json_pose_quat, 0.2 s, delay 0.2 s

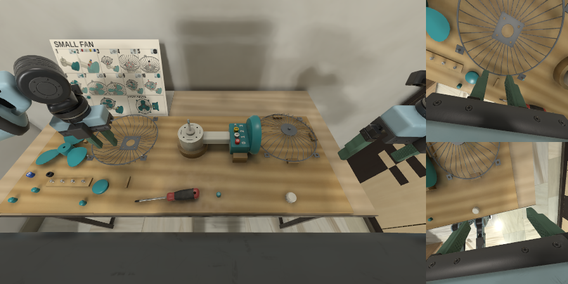R 374 -351 226, 1 0 -100, -2 -100 0, 110. L 467 324 137, 0 -1 -100, 22 -98 1, 33. Base. Head 0 55. Camera 202 0 515, 58 0 -82, 0 -100 0
{"right": {"position": [0.374, -0.351, 0.226], "rotation": [0.002, -1.000, 0.012, -0.004], "gripper": 0.110}, "left": {"position": [0.467, 0.324, 0.137], "rotation": [0.003, 0.994, 0.109, -0.002], "gripper": 0.033}, "base": [0.000, 0.000, 0.000], "head": [0.001, 0.954]}

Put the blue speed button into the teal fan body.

{"right": {"position": [0.374, -0.351, 0.225]}, "left": {"position": [0.444, 0.430, 0.113], "rotation": [0.001, 0.987, 0.162, -0.001]}}
